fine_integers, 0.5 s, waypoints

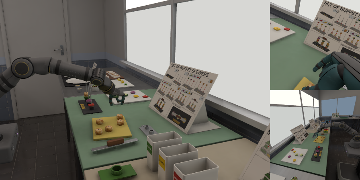R 674 -3 91, 0 42 -91, 100 -2 0, 26, tips 12 12 104, 13 66 106, 6 37 63. Base. Camera 367 -1153 473, 32 91 -25, 94 -34 -1
67404,-346,9144,-20010,-19642,-4363,2634,1238,1238,10444,1268,6608,10568,566,3656,6250,0,0,0

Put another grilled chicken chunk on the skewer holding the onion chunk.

68305,-3701,5856,-20056,-19648,-4393,2646,1251,1190,10445,1271,6613,10566,568,3660,6175,-3,3,0
